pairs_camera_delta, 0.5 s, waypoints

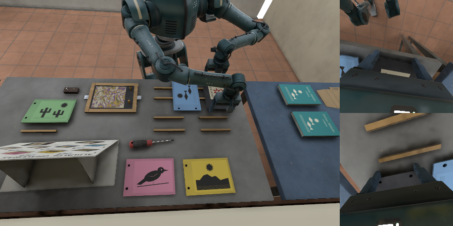R 261 -15 845, -8 52 85, -100 -1 -8, 90. L 252 -210 966, -7 52 85, 100 1 7, 90. Base. Camera 1583, 7 -52 -85

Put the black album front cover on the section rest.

R: position x=+2 y=-2 z=+6 rotation rx=+1.3 ry=+0.4 rz=-0.1 grip=-1 | L: position x=+0 y=+5 z=+0 rotation rx=-1.3 ry=-0.2 rz=-0.1 grip=-1 | base forward=+0 left=+0 turn_left=+0.0
